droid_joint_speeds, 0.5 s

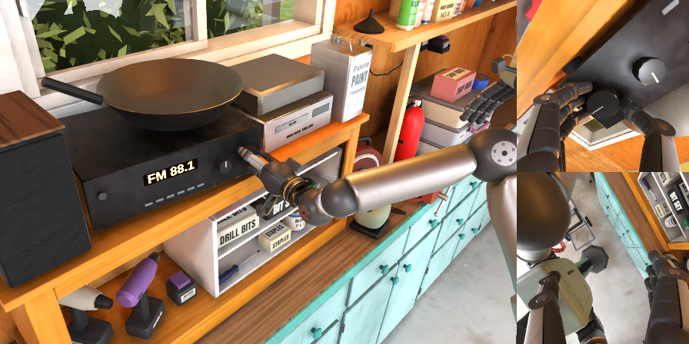R joints 162 10 -118 69 78 107 -20, 331 39 223, 9 26 -96, 89 -46 -4, 126, tips 0 -75 145, 23 74 147, 0 74 147, -23 74 147. L joints 143 -16 136 102 50 -46 48, 762 314 74, 99 -15 0, 11 71 70, 50, tips 0 33 144, 23 -24 145, 0 -35 147, -23 -26 146. Torso joints 945. Camera 134 930 614, 58 -60 -55, -70 -71 3

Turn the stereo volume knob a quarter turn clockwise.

[0.00, 0.00, 0.00, 0.00, 0.00, 0.00, 0.00, 0.00, 0.000, 0.000, 0.000, 0.000, 0.000, 0.000, 0.000, 0.000, 0.000, 0.000, 0.000, 0.000, 0.00, 0.00, -0.01, 0.01, 0.02, 0.00, -0.01, 0.56, 0.000, 0.003, 0.001, 0.000, -0.011, 0.002, 0.000, 0.002, -0.001, 0.000, -0.009, 0.000, 0.000]
